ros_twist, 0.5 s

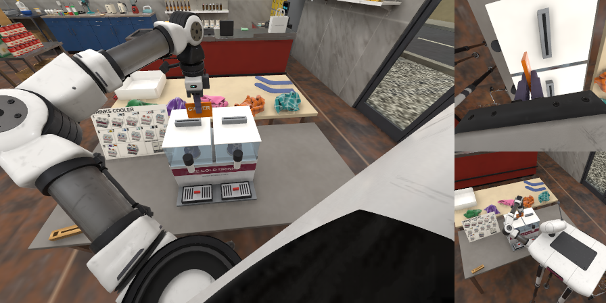R 699 -193 441, 1 0 -100, 92 -40 1, 5. Base. Camera 238 -40 742, 58 -34 -74, -51 -86 0

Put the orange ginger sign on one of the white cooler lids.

twist: {linear: {x: -0.014, y: -0.239, z: 0.009}, angular: {x: 0.00, y: -0.01, z: -0.03}}
gripper: {position: 0.000}
cmd_vel: {linear: {x: 0.000, y: 0.000}, angular: {z: 0.000}}
